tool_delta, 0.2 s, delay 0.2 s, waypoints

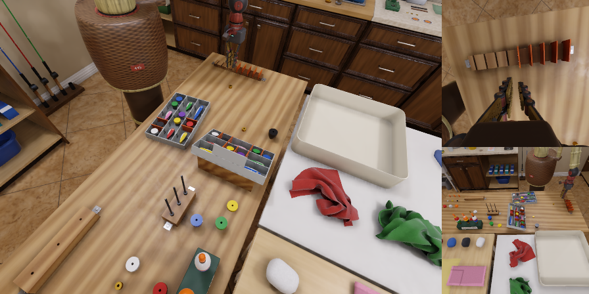R 85 625 1003, -1 100 -1, 86 0 -52, 13. Base. Camera 707, 4 81 59, 100 -5 0

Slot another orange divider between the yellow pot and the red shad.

R567511507500502491500 B500500500
